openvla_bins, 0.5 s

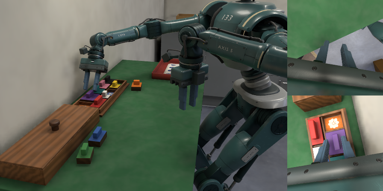R -224 -34 1133, -14 98 -16, -97 -10 23, 31. L 135 25 825, 0 92 40, 81 -24 54, 31. Base. Camera 490, 0 -92 -40

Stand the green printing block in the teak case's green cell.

165 79 160 148 129 123 72 128 128 128 128 128 128 72 128 128 128
